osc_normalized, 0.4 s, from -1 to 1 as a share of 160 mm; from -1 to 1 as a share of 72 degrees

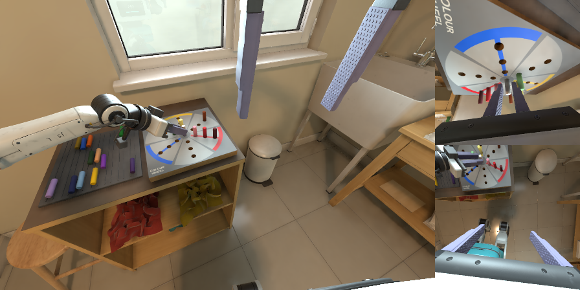R 342 -147 324, 0 0 -100, 0 -100 0, 128. L 633 57 58, 49 -51 -70, 72 70 0, 24. Base. Camera 150 -12 449, 70 -10 -71, -15 -99 0

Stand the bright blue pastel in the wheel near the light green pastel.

[0.000, 0.000, 0.000, 0.000, 0.000, 0.000, -1.00, -0.027, 0.035, 0.094, 0.007, -0.001, 0.000, 0.62, 0.000, 0.000, 0.000]
